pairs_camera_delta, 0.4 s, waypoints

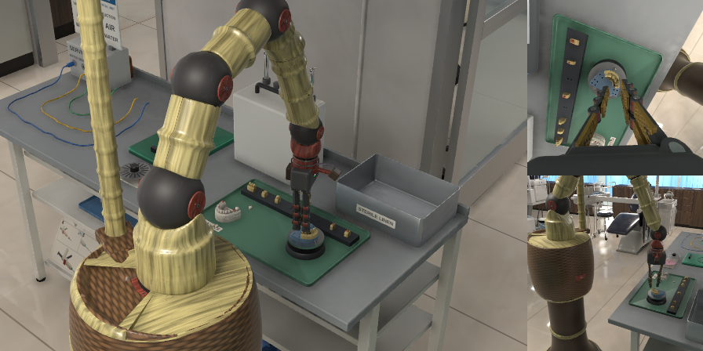R 105 119 2116, 0 85 53, -33 50 -80, 24. Base. Camera 1355, 0 -84 -54

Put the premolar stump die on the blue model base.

position x=+72 y=-36 z=+70 rotation rx=+0.2 ry=+15.3 rz=+9.7 grip=+7 | base forward=+0 left=+0 turn_left=+0.0
